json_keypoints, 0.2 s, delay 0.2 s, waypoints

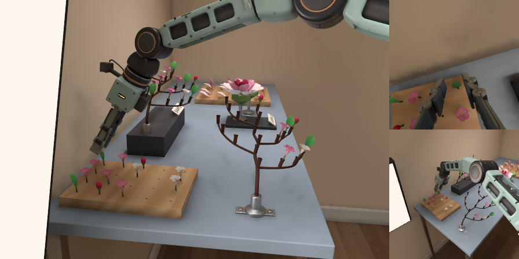R 824 -220 87, 51 -2 -86, -2 -100 1, 35. Base. Camera 472 582 401, 14 -94 -31, -99 -15 1
{"arm": {"points": [762.8, -217.4, 190.2, 824.2, -192.0, 86.5, 823.2, -247.4, 87.1]}, "base": [0.0, 0.0, 0.000]}

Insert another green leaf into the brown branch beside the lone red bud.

{"arm": {"points": [763.8, -218.9, 184.0, 825.0, -193.5, 80.2, 822.7, -248.8, 80.0]}, "base": [0.0, 0.2, 0.000]}
